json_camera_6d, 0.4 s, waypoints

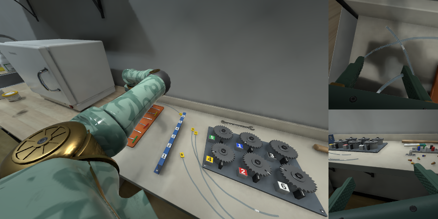R 473 464 28, 13 -53 84, 97 -9 -20, 110. L -207 -77 792, -9 53 84, 89 42 -17, 70. Base. Head 52 36. Camera 451, 0 -81 -59
{"right": {"position": [0.473, 0.464, 0.028], "rotation": [-0.182, -0.846, -0.501, 0.975, -0.089, -0.204], "gripper": 0.110}, "left": {"position": [-0.207, -0.077, 0.792], "rotation": [0.450, -0.735, 0.506, 0.889, 0.425, -0.173], "gripper": 0.070}, "base": [0.000, 0.000, 0.000], "head": [0.906, 0.628]}

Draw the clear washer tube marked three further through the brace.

{"right": {"position": [0.473, 0.464, 0.028], "rotation": [-0.183, -0.847, -0.500, 0.975, -0.091, -0.204], "gripper": 0.110}, "left": {"position": [-0.207, -0.088, 0.783], "rotation": [0.450, -0.735, 0.506, 0.889, 0.424, -0.174], "gripper": 0.070}, "base": [0.000, 0.000, 0.000], "head": [0.906, 0.628]}
